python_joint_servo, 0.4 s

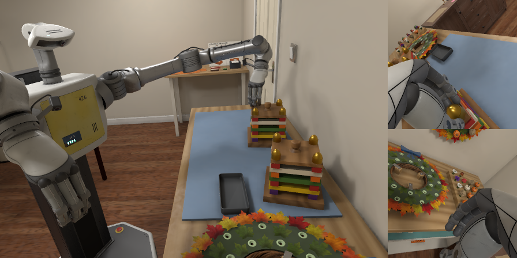R joints 94 95 -71 114 -96 76 -126, 544 -340 261, 0 0 -100, 98 -17 0, 30, tips 15 28 134, 25 73 135, 7 74 135, -11 74 132. L joints 75 75 -61 54 129 -98 -84, 635 543 171, 0 -1 -100, -7 100 -1, 23, tips 15 -30 133, 25 -69 135, 7 -70 135, -11 -65 132. Torso joints 651. Base. Camera 928 -536 558, -46 79 -42, 88 47 -8
right.servo_j([1.634, 1.653, -1.246, 1.993, -1.674, 1.318, -2.208])
right.gripper.move(0.030)
right.move_thumb(0.015, 0.028, 0.134)
right.move_index(0.025, 0.073, 0.135)
right.move_middle(0.007, 0.074, 0.135)
right.move_ring(-0.011, 0.074, 0.132)
left.servo_j([1.317, 1.310, -1.065, 0.934, 2.250, -1.716, -1.473])
left.gripper.move(0.023)
left.move_thumb(0.015, -0.030, 0.133)
left.move_index(0.025, -0.069, 0.135)
left.move_middle(0.007, -0.070, 0.135)
left.move_ring(-0.011, -0.065, 0.132)
torso.move(0.651)
base.move(0.000, 0.000, 0.000)

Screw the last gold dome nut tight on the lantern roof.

left.servo_j([1.318, 1.309, -1.065, 0.933, 2.249, -1.718, -1.472])
left.gripper.move(0.036)
left.move_thumb(0.014, -0.023, 0.134)
left.move_index(0.025, -0.076, 0.135)
left.move_middle(0.007, -0.076, 0.135)
left.move_ring(-0.011, -0.078, 0.132)
